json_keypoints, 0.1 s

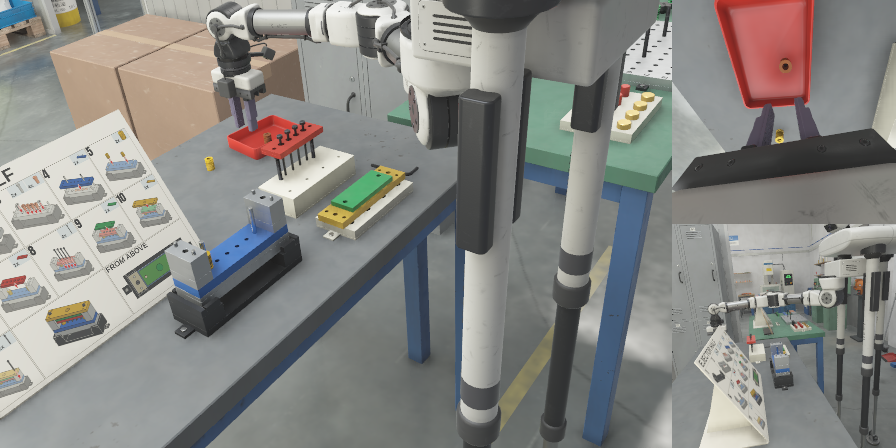R 872 -204 75, 0 1 -100, -100 0 0, 30. Base. Camera -157 702 698, 55 -62 -56, -79 -61 -10
{"arm": {"points": [872.2, -204.6, 194.9, 896.8, -203.9, 74.8, 847.0, -204.1, 74.9]}, "base": [0.0, 0.0, 0.000]}

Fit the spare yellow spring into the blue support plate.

{"arm": {"points": [887.3, -152.6, 193.2, 914.0, -151.9, 73.1, 860.2, -152.1, 73.2]}, "base": [-0.1, 0.0, 0.000]}
